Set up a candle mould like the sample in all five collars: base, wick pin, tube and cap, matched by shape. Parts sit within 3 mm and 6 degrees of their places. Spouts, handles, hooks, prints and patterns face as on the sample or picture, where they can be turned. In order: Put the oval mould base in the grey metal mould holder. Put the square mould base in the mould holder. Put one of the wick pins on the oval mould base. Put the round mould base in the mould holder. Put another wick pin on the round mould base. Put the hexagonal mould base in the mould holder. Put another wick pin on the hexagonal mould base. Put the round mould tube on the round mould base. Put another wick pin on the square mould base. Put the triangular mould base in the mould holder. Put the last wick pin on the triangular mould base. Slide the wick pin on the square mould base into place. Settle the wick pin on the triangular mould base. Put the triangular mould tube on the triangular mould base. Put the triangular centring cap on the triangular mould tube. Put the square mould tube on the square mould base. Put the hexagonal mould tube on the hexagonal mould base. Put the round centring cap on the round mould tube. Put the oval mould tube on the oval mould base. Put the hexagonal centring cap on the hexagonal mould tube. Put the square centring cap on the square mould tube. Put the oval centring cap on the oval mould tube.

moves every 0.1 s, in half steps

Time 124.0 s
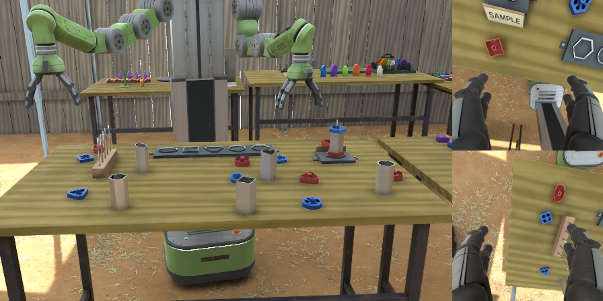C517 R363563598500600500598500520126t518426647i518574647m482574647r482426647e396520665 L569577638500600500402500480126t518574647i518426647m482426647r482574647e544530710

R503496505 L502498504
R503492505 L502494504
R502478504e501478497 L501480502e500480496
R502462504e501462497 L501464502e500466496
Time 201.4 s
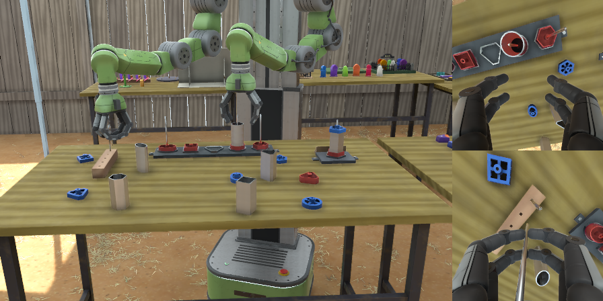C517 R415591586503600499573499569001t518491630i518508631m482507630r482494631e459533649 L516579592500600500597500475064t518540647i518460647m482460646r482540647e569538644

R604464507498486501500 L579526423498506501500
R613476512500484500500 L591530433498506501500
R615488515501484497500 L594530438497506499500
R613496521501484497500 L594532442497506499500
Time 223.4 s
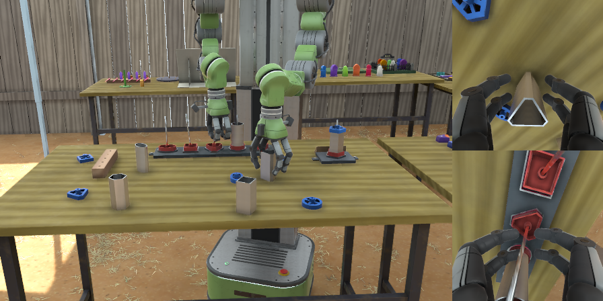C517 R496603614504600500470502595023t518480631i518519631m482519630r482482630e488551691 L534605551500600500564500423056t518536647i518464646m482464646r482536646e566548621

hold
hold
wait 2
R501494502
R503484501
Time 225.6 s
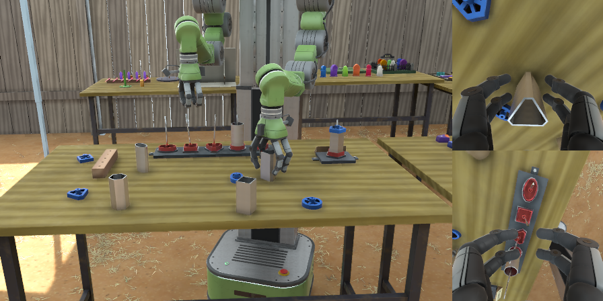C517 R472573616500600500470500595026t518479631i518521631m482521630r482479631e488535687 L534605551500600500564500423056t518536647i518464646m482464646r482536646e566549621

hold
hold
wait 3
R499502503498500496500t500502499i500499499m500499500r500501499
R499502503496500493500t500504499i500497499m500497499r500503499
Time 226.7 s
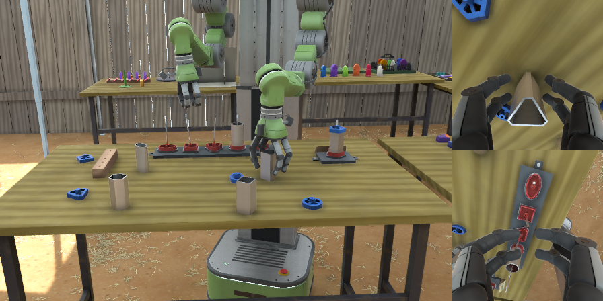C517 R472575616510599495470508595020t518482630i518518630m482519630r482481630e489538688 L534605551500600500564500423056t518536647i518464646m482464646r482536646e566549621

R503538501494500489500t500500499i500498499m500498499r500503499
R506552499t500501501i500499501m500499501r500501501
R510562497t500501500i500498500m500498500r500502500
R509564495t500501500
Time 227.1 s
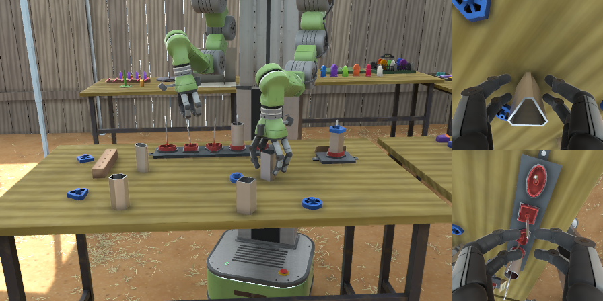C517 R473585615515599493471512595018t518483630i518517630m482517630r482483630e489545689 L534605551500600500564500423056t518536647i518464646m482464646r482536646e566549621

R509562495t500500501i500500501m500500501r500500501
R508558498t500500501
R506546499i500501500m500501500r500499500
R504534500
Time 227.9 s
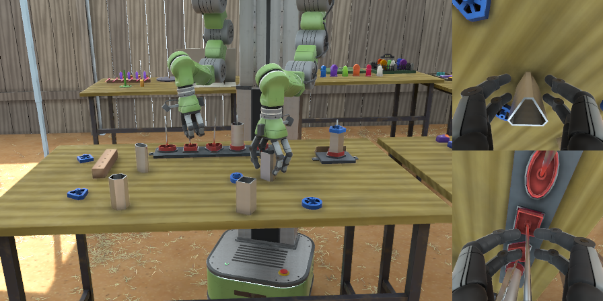C517 R475600614515599493471512595018t518483631i518517630m482517630r482483630e490553691 L534605551500600500564500423056t518536647i518464646m482464646r482536646e566549621

hold
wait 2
Rt500506499i500495500m500495500r500505500
hold
Rt500505500
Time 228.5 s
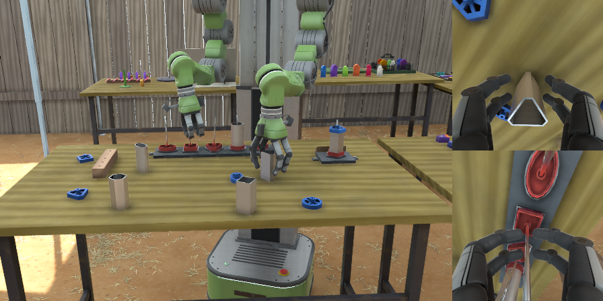C517 R475601614515599492471512595013t518486630i518515630m482516630r482485630e490553691 L534605551500600500564500423056t518536647i518464646m482464646r482536646e566549621

Rt500503500i500495500m500495500r500505500
Ri500495500m500495500r500505500
Rt500503500i500495500
Rt500503500i500495500m500495500r500505500
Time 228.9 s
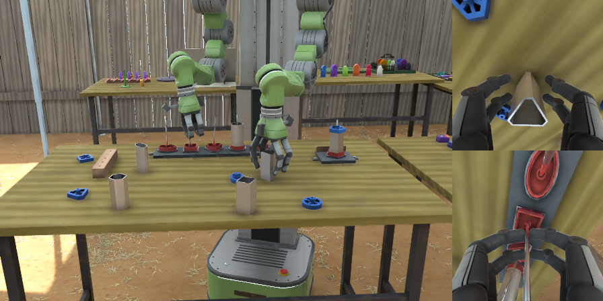C517 R475601614515599492471512595003t518490630i518509631m482509630r482491630e490553691 L534605551500600500564500423056t518536647i518464646m482464646r482536646e566549621

Rt500501500i500501500m500495500r500505500
Ri500498499m500499500r500501500
Rt500501499i500497498m500499499r500501499
Rt500502499i500495498m500498498r500502498
R503500501501500502500
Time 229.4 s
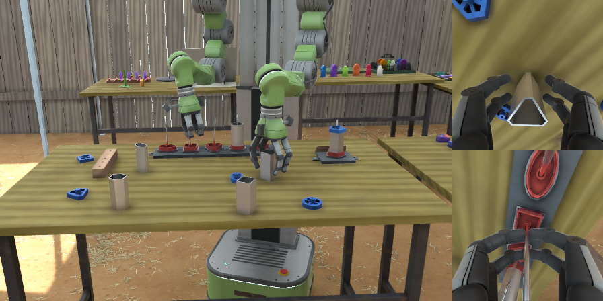C517 R475601614515599492471512595001t518491631i518508631m482507630r482493630e490553691 L534605551500600500564500423056t518536647i518464646m482464646r482536646e566549621

R503500501502500504500
R502500499503500505500
R502500499504500507500
R504498500504500507500
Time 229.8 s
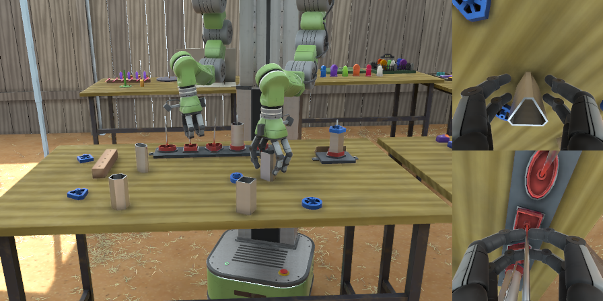C517 R475601614511599495470508595001t518491631i518508631m482507630r482494630e489552690 L534605551500600500564500423056t518536647i518464646m482464646r482536646e566549621

R504500500507500508500
R504500500507500508500
R503500501505500509500
R503500501504500507500
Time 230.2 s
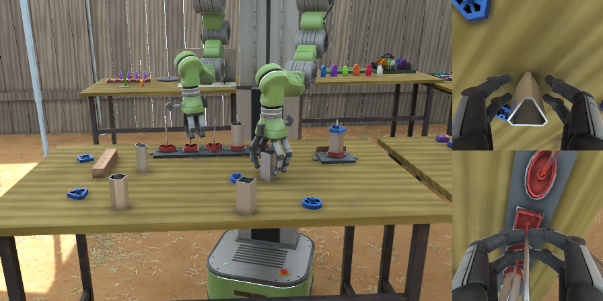C517 R476601614506600498470503595001t518491631i518508631m482507630r482494630e489552689 L534605551500600500564500423056t518536647i518464646m482464646r482536646e566549621

R503500501505500504500
R503500501504500503500
R501500502502500504500
hold
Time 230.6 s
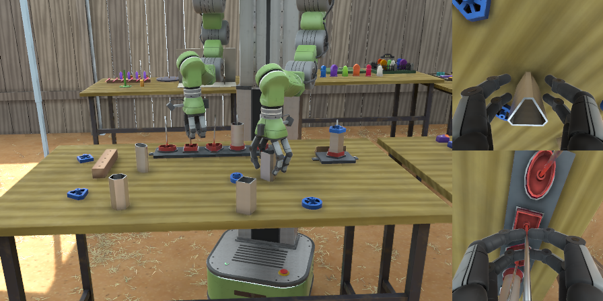C517 R476601613503600501470500595001t518491631i518508631m482507630r482494630e489551688 L534605551500600500564500423056t518536647i518464646m482464646r482536646e566549621

hold
R501498502
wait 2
R501504502
R501508502
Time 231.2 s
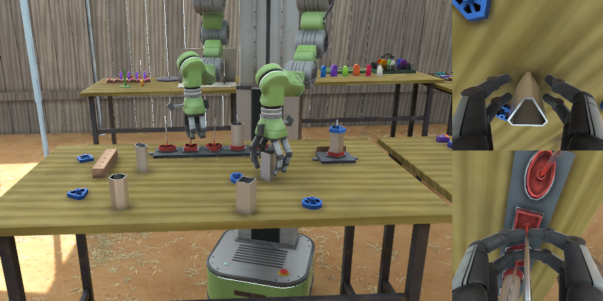C517 R476601613503600501470500595001t518491631i518508631m482507630r482494630e489552688 L534605551500600500564500423056t518536647i518464646m482464646r482536646e566549621

R501510502
R501512502
R501516502
R501516502
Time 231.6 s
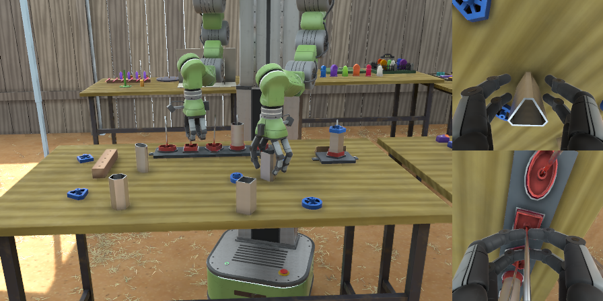C517 R476603613502600501470500595001t518491630i518508630m482507630r482494630e489552688 L534605551500600500564500423056t518536647i518464646m482464646r482536646e566549621

R501514502
R502508504
R500504504
R500502504
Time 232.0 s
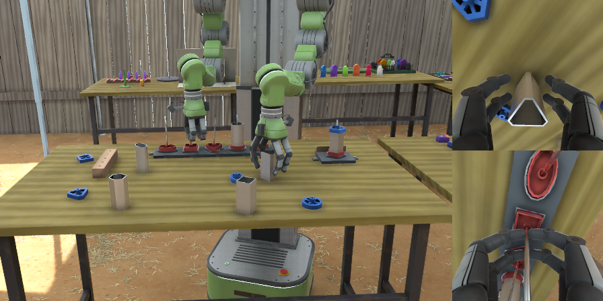C517 R476603613502600500470500595001t518491631i518508630m482507630r482494630e489552688 L534605551500600500564500423056t518536647i518464646m482464646r482536646e566549621

hold
R501502502
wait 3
Ri500498499
Rt500501500i500499500m500499500r500501500
Rt500499500i500501500m500501500r500499500
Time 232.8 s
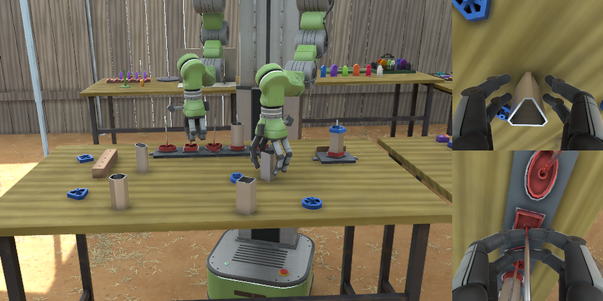C517 R476603613502600501470500595001t518491631i518508631m482507630r482494630e489552688 L534605551500600500564500423056t518536647i518464646m482464646r482536646e566549621

Rt500498500i500501500m500502500r500498500
Rt500497500i500502500m500502500r500498500
Rt500497500i500503500m500503500r500497500
Rt500495500i500506500m500507500r500493500
Rt500493500i500509500m500510500r500490500
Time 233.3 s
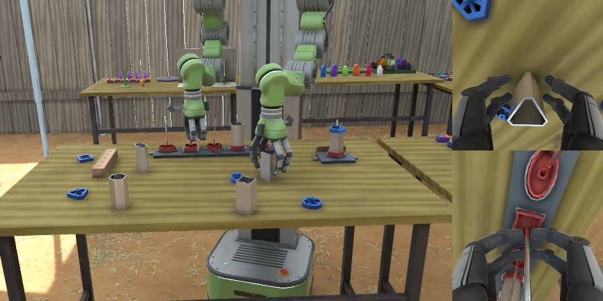C517 R476603613502600501470500595011t518486631i518513631m482512630r482488630e489552688 L534605551500600500564500423056t518536647i518464646m482464646r482536646e566549621

hold
hold
hold
Rr500499500
R500500504
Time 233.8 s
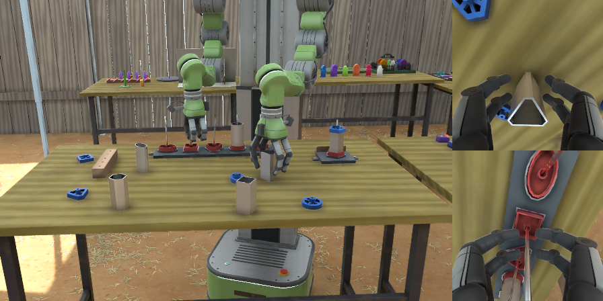C517 R476603613502600501470500595022t518481631i518519631m482519630r482481630e489552688 L534605551500600500564500423056t518536647i518464646m482464646r482536646e566549621

R500492504
R501480502
R501458502
R503440501498500501500
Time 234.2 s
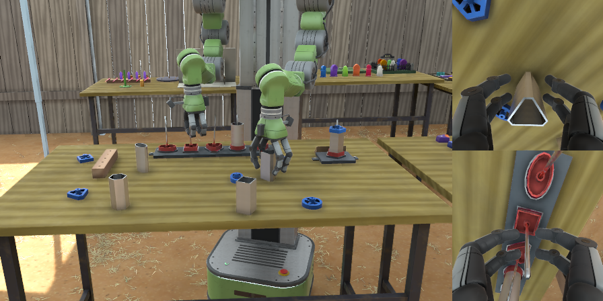C517 R476599613503600501470500595022t518481631i518519631m482519630r482481630e489551687 L534605551500600500564500423056t518536647i518464646m482464646r482536646e566549621

R506426503
R511416503499500503500
R522412504
R538416502501500502500
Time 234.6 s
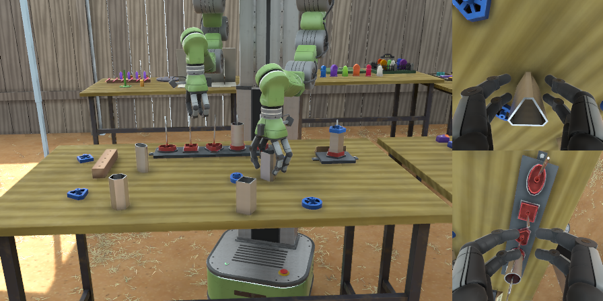C517 R479580614501600499470501595022t518481631i518519631m482519630r482481630e489543687 L534605551500600500564500423056t518536647i518464646m482464646r482536646e566549621

R556432499501500502500
R569454497
R571482496
R565502494
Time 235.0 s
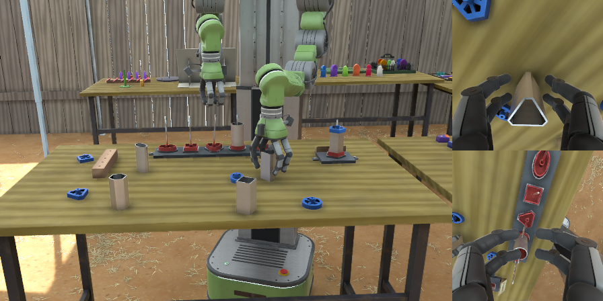C517 R492573613500600500470500595022t518481631i518519631m482519630r482481630e489537685 L534605551500600500564500423056t518536647i518464646m482464646r482536646e566549621

R547512495
R531510499e503504496
R516504500
hold
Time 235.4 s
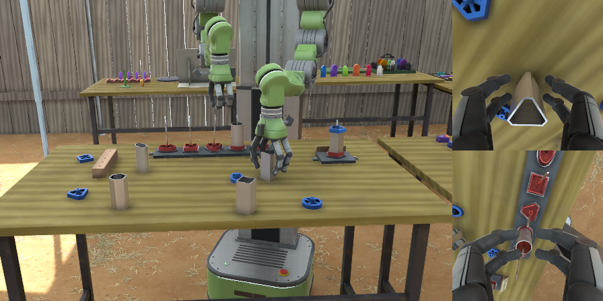C517 R498574612500600500470500595022t518481631i518519631m482519630r482481630e489537684 L534605551500600500564500423056t518536647i518464646m482464646r482536646e566548621

hold
R499500503
hold
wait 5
R501502502504498503500t500502499i500498499m500499499r500502499
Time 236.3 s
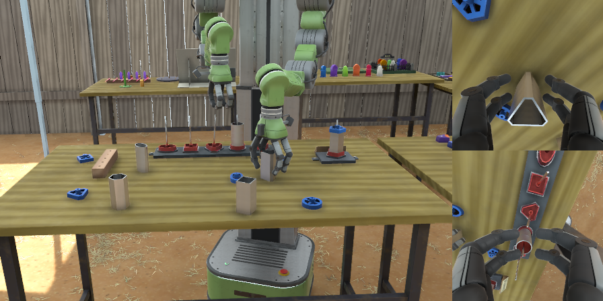C517 R498574612500600500470500595022t518481631i518519631m482519630r482481630e489538684 L534605551500600500564500423056t518536647i518464646m482464646r482536646e566548621

R501508502506498503500i500497499m500497499r500503499
R502514499510500506500i500499500m500499500r500501500
R502520499510500506500i500498499m500498499r500502499
R501536502507500505500t500501500m500499500r500501500
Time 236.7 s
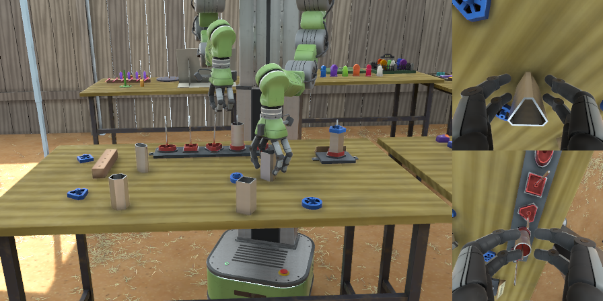C517 R498577612497600506470493595019t518483630i518517630m482517630r482483630e490536681 L534605551500600500564500423056t518536647i518464646m482464646r482536646e566548621

R498552505504500503500i500498499
R497562506i500499500e498528508
R495564507t500500501i500501501m500500501r500499501e498518513
R496562509
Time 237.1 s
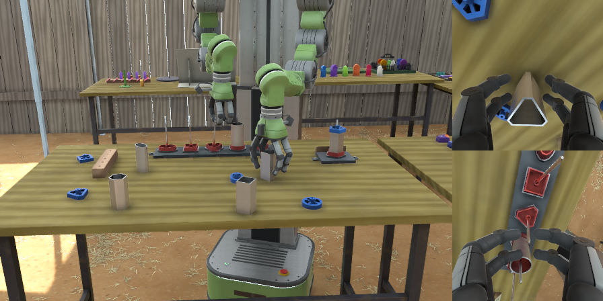C517 R497589612495600509470490595017t518483630i518516630m482516630r482484630e490541682 L534605551500600500564500423056t518536647i518464646m482464646r482536646e566548621

R497556506i500501501
R497546506
R497536504
R497524504
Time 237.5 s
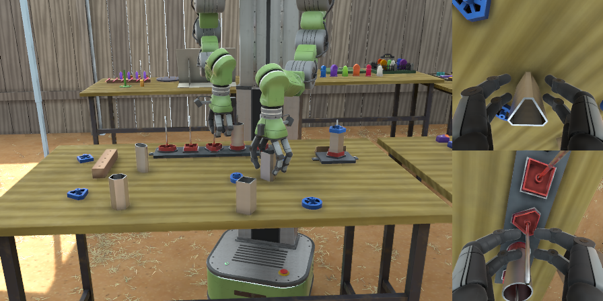C517 R497599613496600508470491595018t518483631i518517631m482517630r482483630e489546684 L534605551500600500564500423056t518536647i518464646m482464646r482536646e566548621

R499514503
hold
R501500502500500500500
hold
R501500502
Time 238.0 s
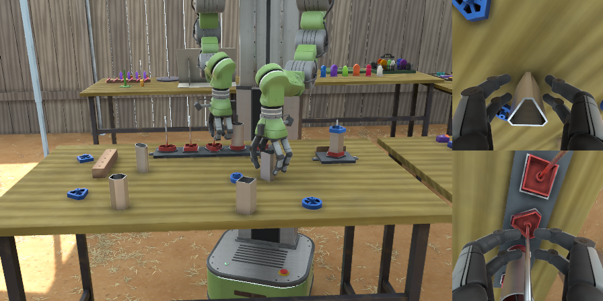C517 R496602614496600508470491595018t518483631i518517631m482517630r482483630e489547684 L534605551500600500564500423056t518536647i518464646m482464646r482536646e566548621

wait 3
Rt500505500i500495500m500495500r500505500
hold
Rt500505500i500495500m500495500r500505500
Rt500504500i500495500m500495500r500505500
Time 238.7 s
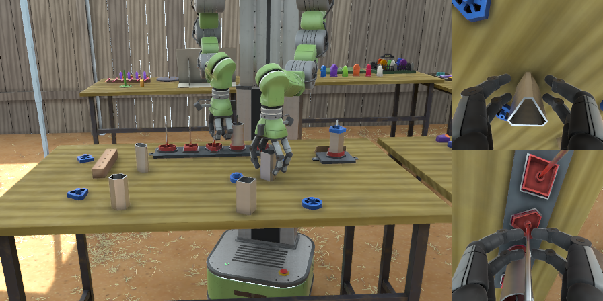C517 R497602614496600508470491595010t518487631i518513631m482513631r482487631e489547684 L534605551500600500564500423056t518536647i518464646m482464646r482536646e566548621

Rt500503500i500495500m500495500r500505500
Rt500503500i500495500m500495500r500505500
Rt500504500i500495500m500495500r500505500
Rt500500499i500498499m500499499r500501499
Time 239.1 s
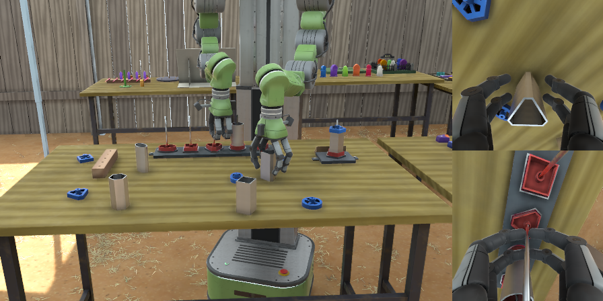C517 R497602614496600508470491595002t518491631i518509631m482508631r482492631e489547684 L534605551500600500564500423056t518536647i518464646m482464646r482536646e566548621

Rt500500498i500498497m500499498r500501498
hold
Rt500503498i500496498m500497499r500503499
R499498503499500498500i500497500
R499498503496500497500
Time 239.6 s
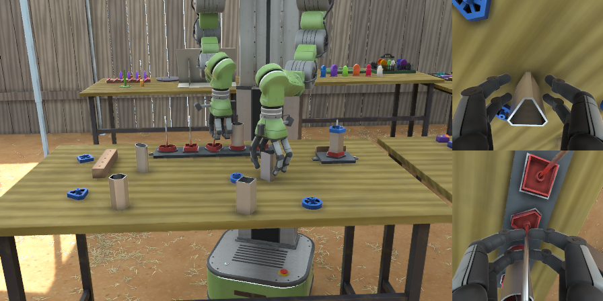C517 R496602614496600508470491595001t518491630i518508630m482507630r482493630e489547685 L534605551500600500564500423056t518536647i518464646m482464646r482536646e566548621

R500498504495500496500
R500498504495500496500
R500498504494500494500
R497498504493500495500
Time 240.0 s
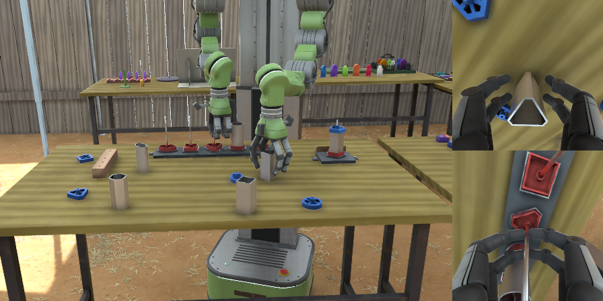C517 R497601614499600505470494595001t518491630i518508631m482506630r482493630e489548687 L534605551500600500564500423056t518536647i518464646m482464646r482536646e566548621

R497498504493500495500
R499500503495500496500
Rt500502500i500496498
R499500503499500498500
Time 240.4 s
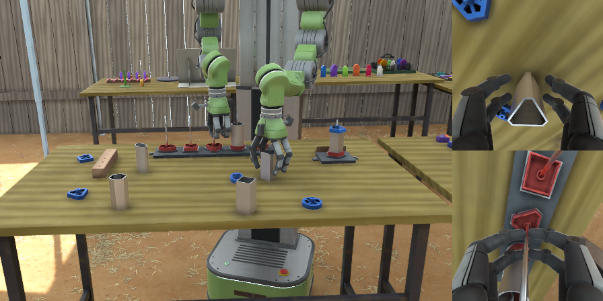C517 R496601614502600501469499595001t518491631i518508631m482506630r482493630e489549689 L534605551500600500564500423056t518536647i518464646m482464646r482536646e566548621

hold
hold
hold
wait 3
R500502504
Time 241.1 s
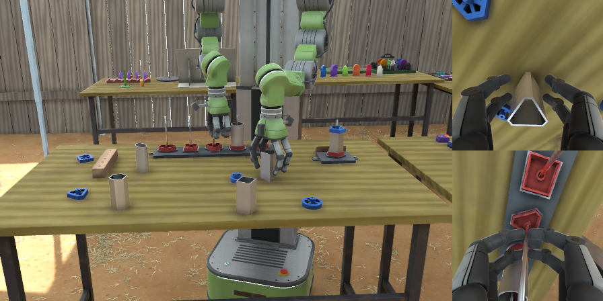C517 R496601614503600501469500595001t518491631i518508631m482506630r482493630e489549690 L534605551500600500564500423056t518536647i518464646m482464646r482536646e566548621

hold
R500504504
R501508502
R501510502
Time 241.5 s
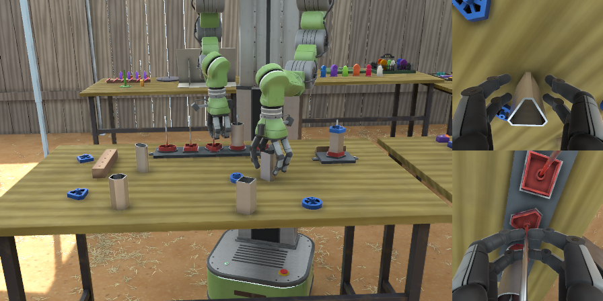C517 R496602614503600501469500595001t518491631i518507630m482506630r482493630e489549690 L534605551500600500564500423056t518536647i518464646m482464646r482536646e566548621

R499514503
R499516503
R499514503
hold
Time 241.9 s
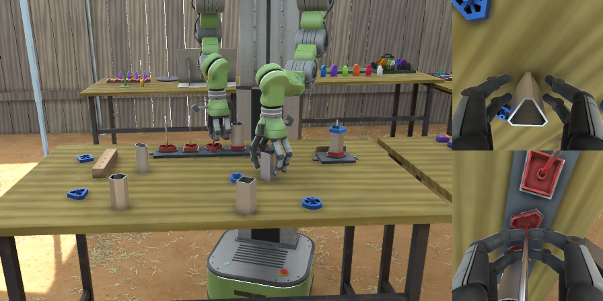C517 R496603614502600500469500595001t518491631i518507630m482506630r482493630e489549690 L534605551500600500564500423056t518536647i518464646m482464646r482536646e566548621

R500504504
R500502504
R499502503
R499502503
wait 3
R499500503t500501499i500499500m500499500r500501500 L501500502t500495499i500505500m500505500r500495500
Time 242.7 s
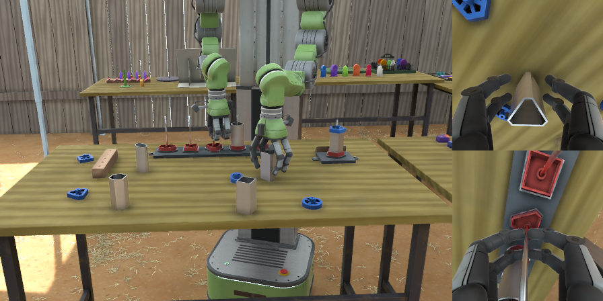C517 R496603614503600501469500595001t518491631i518507630m482506630r482493630e489549690 L534605551500600500564500423055t518536647i518464646m482464646r482536646e566548621

Rt500500499i500499500m500499500r500501500
R499500503t500499500i500501500m500501500r500499500 Lt500495500
Rt500498500i500502500m500502500r500498500 Lt500496500i500505500m500505500r500495500
R501494502t500498500i500503500m500503500r500497500 L499500503t500496500i500505500m500505500r500495500
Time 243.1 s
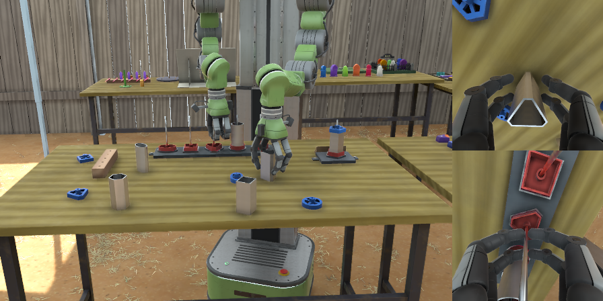C517 R496603614503600501469500595004t518489631i518509631m482508631r482492631e489549690 L534605551500600500564500423043t518530646i518470646m482470646r482530646e566548621

R501484502t500497500i500503500m500503500r500497500 Lt500495500r500495500
R501464502t500492500i500508500m500509500r500491500 Lt500496500i500505500m500501500r500501500
R501446502t500488501i500513500m500514500r500486500 L501498502t500496500i500505500m500499500r500501500
R498428501498502501500t500485500i500517500m500518500r500482500 Lt500496500
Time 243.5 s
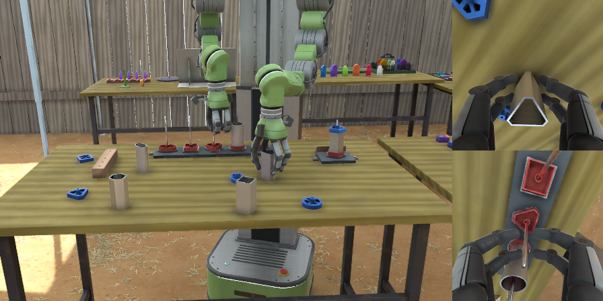C517 R496595614503600501470500595023t518479632i518518631m482518631r482482631e489547690 L534605551500600500564500423033t518524646i518476646m482471646r482530647e566549621

R495416498499502503500t500484503i500519504m500519504r500481504 Lt500496500i500504500
R479412491500504504500t500485508i500519510m500519510r500481510 Lt500496500i500504500
R462416484500506504500t500490508i500514510m500514510r500486510 Lt500496500i500504500
R444428476499512503500e500464466 Lt500496500i500504500
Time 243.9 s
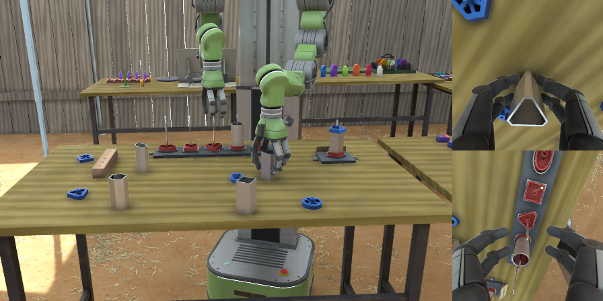C517 R490577612500600500473500596061t518462639i518539640m482539640r482461640e489538686 L534605551500600500564500423023t518519646i518480646m482471646r482530647e566548621

R430442472499514503500i500502502r500498502e495476457 Lt500496500i500504500
R418460467501516502500t500499501 Lt500496500i500504500e499504498
R411476466501516502500 Lt500496500i500504500
R408490468500516500500 Lt500496500i500504500
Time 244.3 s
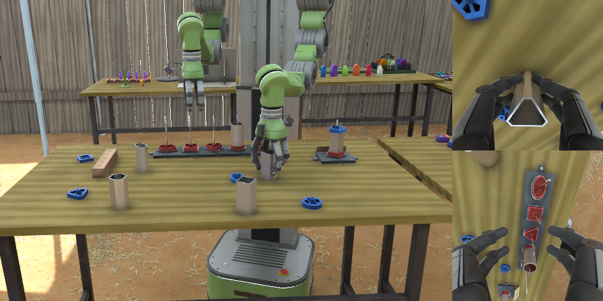C517 R473570605500600500484500599063t518461641i518540641m482540641r482460641e487534678 L534605551500600500564500423014t518515646i518484646m482471646r482530647e566549621

R403494468498518501500 Lt500496500i500504500
R402498471499518503500t500499500 Lt500499500i500501500m500501500r500498500
R403500473499518503500 Lt500493497i500511495m500512497r500488497
R403504473499518503500 L501490502t500486493i500521490m500523493r500477493
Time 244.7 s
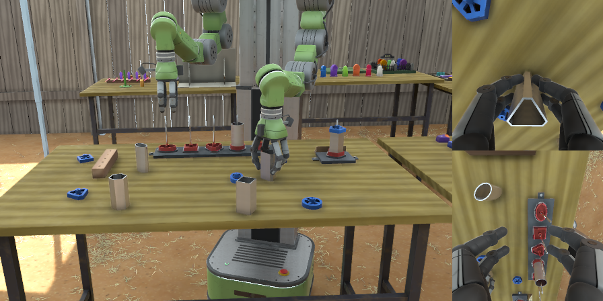C517 R456570600500600500495500600064t518460641i518540641m482540641r482460641e481532668 L534605551500600500564500423012t518514647i518485647m482472646r482528646e566549621

R403510475498518501500 L499478503t500484492i500524488m500524492r500476492
R404520479498516501500 L498462513500502500500t500486493i500521490m500522493r500479493
R407530480499516503500 L495452528500504500500r500479493
R409536483499516503500 L487442548500508500500t500485493i500523489m500524492r500476492
